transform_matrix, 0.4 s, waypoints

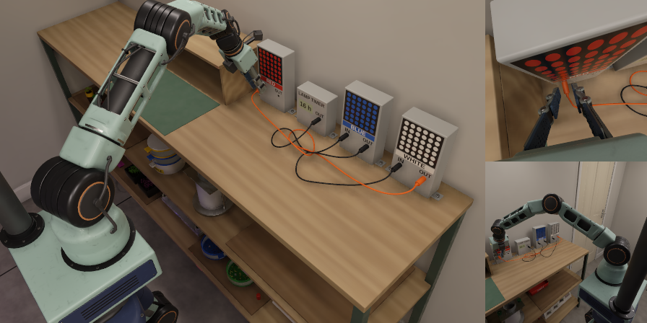R 712 299 84, 42 0 -91, 0 -100 0, 30. Base. Camera -42 -630 876, 42 59 -69, 76 -64 -8
matrix: 0.906 0.001 0.424 0.712 0.000 -1.000 0.003 0.299 0.424 -0.002 -0.906 0.084; gripper: 0.030
base: 0.000 0.000 0.000

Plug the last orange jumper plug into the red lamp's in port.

matrix: 0.907 -0.002 0.422 0.661 -0.002 -1.000 0.001 0.299 0.422 -0.001 -0.907 0.145; gripper: 0.050
